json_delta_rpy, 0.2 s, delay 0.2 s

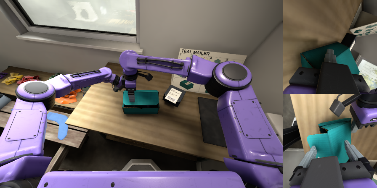R 488 49 182, 0 0 -100, 100 0 0, 94. L 607 60 73, -1 -77 -64, 1 -64 77, 0. Base. Head 0 52. Camera 124 0 636, 62 0 -79, 0 -100 0

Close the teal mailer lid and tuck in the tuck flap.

{"right": {"position": {"x": 6.5, "y": -0.4, "z": -8.0}}}
